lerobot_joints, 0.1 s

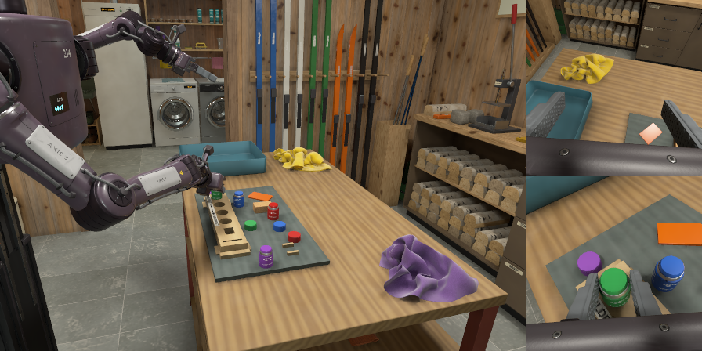R joints 35 -9 -74 66 -19 -28 -144, 420 331 937, 27 74 -61, 94 -35 0, 34. L joints 94 128 -68 142 -59 -17 -58, 392 490 1290, 79 33 -51, 37 -93 -3, 110. Torso joints 857. Base. Camera 505 -786 1414, 6 93 -36, 100 -6 1
{"right_j1.pos": 35.1, "right_j2.pos": -9.1, "right_j3.pos": -73.8, "right_j4.pos": 65.8, "right_j5.pos": -19.5, "right_j6.pos": -27.7, "right_j7.pos": -144.4, "right_grip.pos": 31, "left_j1.pos": 93.8, "left_j2.pos": 127.6, "left_j3.pos": -67.6, "left_j4.pos": 142.1, "left_j5.pos": -59.5, "left_j6.pos": -17.3, "left_j7.pos": -58.1, "left_grip.pos": 100, "t1.pos": 857.4, "forward.pos": 0.0, "left.pos": 0.0, "turn_left.pos": 0.0}

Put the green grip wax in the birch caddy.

{"right_j1.pos": 34.8, "right_j2.pos": -9.4, "right_j3.pos": -74.7, "right_j4.pos": 63.8, "right_j5.pos": -18.1, "right_j6.pos": -25.9, "right_j7.pos": -145.0, "right_grip.pos": 0, "left_j1.pos": 93.8, "left_j2.pos": 127.6, "left_j3.pos": -67.6, "left_j4.pos": 142.1, "left_j5.pos": -59.4, "left_j6.pos": -17.3, "left_j7.pos": -58.1, "left_grip.pos": 100, "t1.pos": 857.4, "forward.pos": 0.0, "left.pos": 0.0, "turn_left.pos": 0.0}
